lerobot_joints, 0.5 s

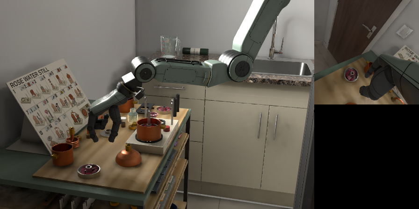R joints -34 20 79 -10 -61 17, 627 360 977, 4 3 -100, 94 33 4, 17, tips 19 31 149, 21 81 150, 8 52 89, -14 49 80. Torso joints 838. Base. Camera 173 1445 1504, 23 -91 -33, -97 -24 1
{"j1.pos": -34.3, "j2.pos": 20.4, "j3.pos": 78.7, "j4.pos": -9.9, "j5.pos": -60.7, "j6.pos": 17.2, "grip.pos": 15, "thumb_x.pos": 19.2, "thumb_y.pos": 30.7, "thumb_z.pos": 149.1, "index_x.pos": 20.5, "index_y.pos": 81.4, "index_z.pos": 150.1, "middle_x.pos": 8.4, "middle_y.pos": 52.3, "middle_z.pos": 89.2, "ring_x.pos": -13.6, "ring_y.pos": 48.5, "ring_z.pos": 79.6, "t1.pos": 837.6, "forward.pos": 0.0, "left.pos": 0.0, "turn_left.pos": 0.0}

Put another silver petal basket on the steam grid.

{"j1.pos": -37.5, "j2.pos": 30.3, "j3.pos": 55.4, "j4.pos": -15.5, "j5.pos": -47.9, "j6.pos": 24.7, "grip.pos": 14, "thumb_x.pos": 19.4, "thumb_y.pos": 30.6, "thumb_z.pos": 149.1, "index_x.pos": 20.5, "index_y.pos": 81.6, "index_z.pos": 150.1, "middle_x.pos": 7.9, "middle_y.pos": 52.1, "middle_z.pos": 88.7, "ring_x.pos": -13.6, "ring_y.pos": 48.4, "ring_z.pos": 79.3, "t1.pos": 837.6, "forward.pos": 0.0, "left.pos": 0.0, "turn_left.pos": 0.0}
